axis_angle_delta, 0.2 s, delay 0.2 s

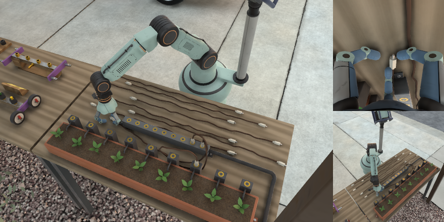R 479 -286 853, 5 1 -100, -69 72 -2, 40, tips 0 -27 133, 24 14 133, -24 14 132. Base. Camera 1095 350 1908, -57 -30 -77, -43 90 -3

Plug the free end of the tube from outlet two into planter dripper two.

position: 0.0 0.0 0.5; gripper: 3.9; thumb: 0.0 0.0 0.1; index: 0.1 0.1 0.0; middle: 0.1 0.0 0.0
